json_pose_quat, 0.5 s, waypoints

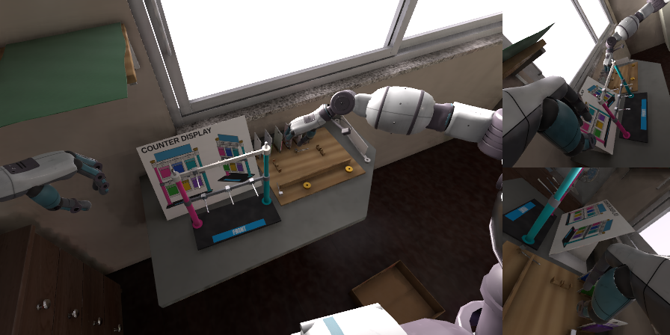R 823 -10 125, 21 15 -96, 10 98 18, 11, tips 22 35 153, 23 80 155, 9 55 93. L 508 583 419, 15 -14 -98, -69 70 -21, 24, tips 21 -35 153, 30 -80 155, 6 -80 155. Base. Camera 132 279 865, 63 -9 -77, -21 -98 -5
{"right": {"position": [0.823, -0.010, 0.125], "rotation": [0.103, 0.058, 0.989, 0.084], "gripper": 0.011, "thumb": [0.022, 0.035, 0.153], "index": [0.023, 0.080, 0.155], "middle": [0.009, 0.055, 0.093]}, "left": {"position": [0.508, 0.583, 0.419], "rotation": [0.044, -0.379, 0.920, -0.093], "gripper": 0.024, "thumb": [0.021, -0.035, 0.153], "index": [0.030, -0.080, 0.155], "middle": [0.006, -0.080, 0.155]}, "base": [0.000, 0.000, 0.000]}

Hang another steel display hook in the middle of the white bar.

{"right": {"position": [0.875, -0.043, 0.064], "rotation": [0.112, -0.027, 0.988, 0.099], "gripper": 0.012, "thumb": [0.021, 0.035, 0.153]}, "left": {"position": [0.508, 0.584, 0.419], "rotation": [0.043, -0.379, 0.920, -0.094], "gripper": 0.025, "thumb": [0.022, -0.035, 0.153], "index": [0.030, -0.081, 0.155]}}
